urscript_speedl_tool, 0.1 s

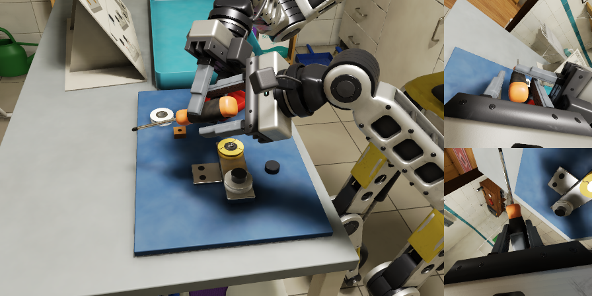R -18 359 504, -26 65 -72, 56 70 43, 33. L -9 354 498, -82 47 31, 2 -53 85, 54. Camera 530, 2 65 76, 100 -2 0

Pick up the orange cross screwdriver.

speedl(in_tool([0.000, 0.000, 0.000, 0.00, 0.00, 0.00]), a=5) # right
rq_move(255) # right
speedl(in_tool([0.000, 0.000, 0.000, 0.00, 0.00, 0.00]), a=5) # left
rq_move(130) # left
